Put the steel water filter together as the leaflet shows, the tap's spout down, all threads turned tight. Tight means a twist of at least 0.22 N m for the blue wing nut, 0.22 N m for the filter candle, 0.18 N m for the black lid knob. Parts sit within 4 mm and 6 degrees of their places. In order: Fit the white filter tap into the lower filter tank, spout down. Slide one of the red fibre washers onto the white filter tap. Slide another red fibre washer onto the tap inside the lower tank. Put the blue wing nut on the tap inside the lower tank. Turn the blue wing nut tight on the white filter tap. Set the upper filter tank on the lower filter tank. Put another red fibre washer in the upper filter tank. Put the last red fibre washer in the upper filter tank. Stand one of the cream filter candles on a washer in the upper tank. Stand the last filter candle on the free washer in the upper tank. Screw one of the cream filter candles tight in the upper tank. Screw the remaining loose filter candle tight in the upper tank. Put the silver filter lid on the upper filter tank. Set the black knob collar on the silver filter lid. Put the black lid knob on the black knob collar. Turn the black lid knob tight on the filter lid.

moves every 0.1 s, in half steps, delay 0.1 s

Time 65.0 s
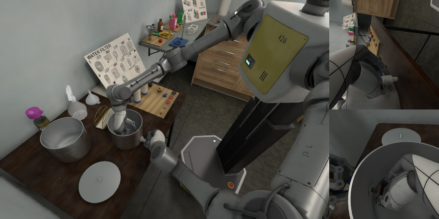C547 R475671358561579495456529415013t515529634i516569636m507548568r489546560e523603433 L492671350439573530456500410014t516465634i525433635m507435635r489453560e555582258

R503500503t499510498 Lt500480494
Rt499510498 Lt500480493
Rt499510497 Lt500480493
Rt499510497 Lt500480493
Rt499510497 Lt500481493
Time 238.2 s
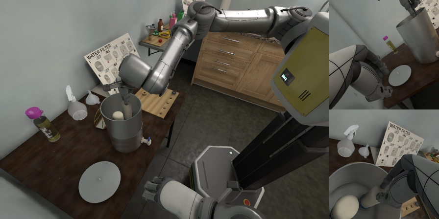C547 R467617368500600499467501594003t516536634i517565636m507547580r489544571e537550409 L506626281466593516584537460028t515472634i525427635m507427635r489427631e612570210

R506484503
Ri500501500
Ri500499499
hold
R503498503500496500500
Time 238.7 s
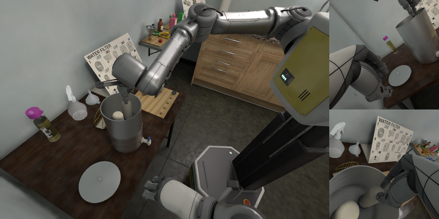C547 R467616368500600500471500596004t516536634i517565635m507547580r489544571e537549407 L506626282466593516584537460028t515472634i525427635m507427635r489426631e612570210

R502498504500460500500e496484540
R502500504500414500500
R503498506500384500500
R504498504499376499500e507474620
R503498503499376499500
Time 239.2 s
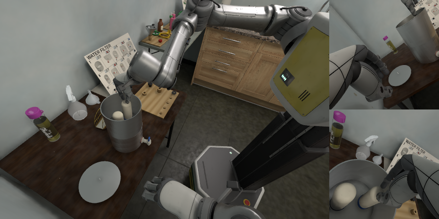C547 R467616368500600501414500551004t516536634i517565635m507547580r489543571e536543429 L506626282466593516584537460028t515472634i525427635m507427635r489427631e612570210

R503498500497376500500e519486604
R503500500497376500500
R504498501497378500500
R503500503497414500500
R500504503496462502500
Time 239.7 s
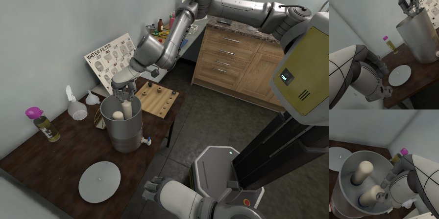C547 R467616368500600502411501454004t516536634i517565635m507547580r489544571e541540449 L506626282466593516584537460028t515472634i525427635m507427635r489427631e612570210

R501510501
R501510501497504500500
R503508503499540499500e494516483
R503508503500584500500e487520458
R503508503500612500500i500501501e481524434
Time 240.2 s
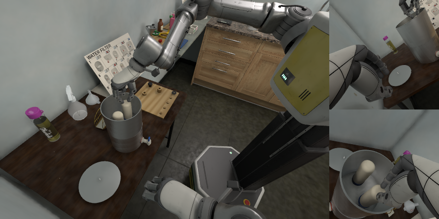C547 R467618368500600500401500487003t516536634i517565635m507547580r489543571e540542446 L507626282466593516584537460028t515472634i525427635m507427635r489427631e612570210

R503506503500622500500e479526410
R501506501500626500500
R503508503503626500500e484528372
R504506504503626500500e491528359
R504506501503624500500i499503501
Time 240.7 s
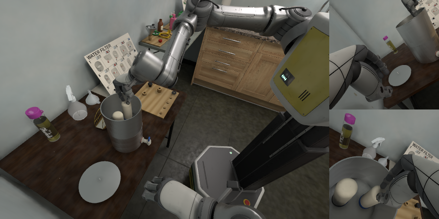C547 R467618368500600499436501576004t516535634i517563635m507547580r489544571e536548420 L506626282466593516584537460028t515472634i525427635m507427635r489426631e612570210

R507498501503590500500
R507486501i499504501
R506484505501510499500
Ri500501499
Ri500499499
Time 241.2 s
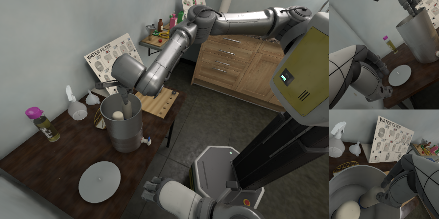C547 R467616368500600500471500596004t516536634i517566636m507547580r489544571e537550408 L506626282466593516584537460028t515472634i525427635m507427635r489426631e612570210

hold
hold
R501498501500464500500
R500498503499416501500e491474587
R503498506499386501500
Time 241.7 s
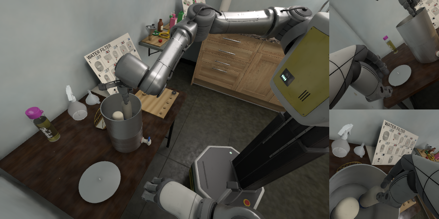C547 R467616368500600500446500584004t516536634i517565635m507547580r489544571e536548416 L506626281466593517584537460028t515472634i525427635m507427635r489427631e612570210

R505498507500378500500
R504500504499376499500e514482615
R503498500499376499500
R503498500497374500500e521488592
R501496501497376500500
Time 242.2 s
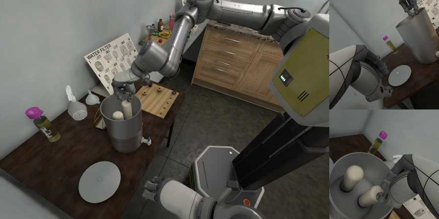C547 R467616368500600502403501478004t516536634i517565635m507547580r489544571e539542444 L506626281466593516584537460028t515472634i525427635m507427635r489427631e612570210

R503500503496410502500
R502506504496458502500
R503512503
R501512501499502499500
R503508503499534499500
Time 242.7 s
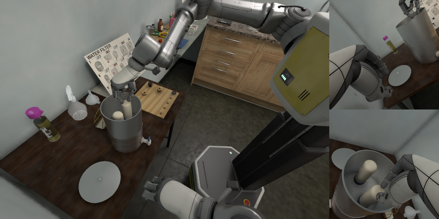C547 R467618368500600501412500453004t516536634i517565635m507547580r489544571e541542449 L506626282466593516584537460028t515472634i525427635m507427635r489426631e612570210

R503506503499580499500e489528468
R503506503500612500500e480524439
R501506501501622501500
R501506501501624501500e477520389
R503506500501626501500i500500501
